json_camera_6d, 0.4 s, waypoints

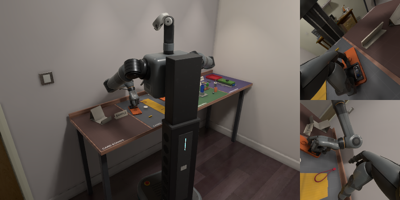R -25 -135 1830, -26 75 61, -96 -22 -14, 64, tips 17 -9 123, 28 99 126, 6 44 75, -13 40 67. L -139 57 1755, 1 91 42, -52 -35 78, 18, tips 17 -22 107, 26 -71 108, 6 -44 67, -13 -42 59. Base. Camera 793, -1 -91 -41
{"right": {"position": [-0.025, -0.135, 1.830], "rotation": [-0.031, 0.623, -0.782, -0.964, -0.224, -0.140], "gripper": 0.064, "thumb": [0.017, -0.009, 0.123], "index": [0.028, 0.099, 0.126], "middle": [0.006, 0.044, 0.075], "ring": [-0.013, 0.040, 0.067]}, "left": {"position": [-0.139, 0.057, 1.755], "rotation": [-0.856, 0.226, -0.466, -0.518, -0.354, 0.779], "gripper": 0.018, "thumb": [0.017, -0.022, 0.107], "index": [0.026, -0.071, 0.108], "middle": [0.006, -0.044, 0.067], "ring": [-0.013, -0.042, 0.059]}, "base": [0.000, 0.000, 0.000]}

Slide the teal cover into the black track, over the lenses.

{"right": {"position": [-0.007, -0.134, 1.834], "rotation": [-0.107, 0.630, -0.770, -0.963, -0.258, -0.078], "gripper": 0.046, "thumb": [0.017, 0.002, 0.123], "index": [0.027, 0.083, 0.115], "middle": [0.006, 0.044, 0.076], "ring": [-0.013, 0.040, 0.066]}, "left": {"position": [-0.140, 0.033, 1.744], "rotation": [-0.853, 0.235, -0.466, -0.522, -0.378, 0.764], "gripper": 0.025, "thumb": [0.017, -0.018, 0.107], "index": [0.026, -0.075, 0.109], "middle": [0.006, -0.044, 0.075], "ring": [-0.013, -0.040, 0.066]}, "base": [0.000, 0.000, 0.000]}
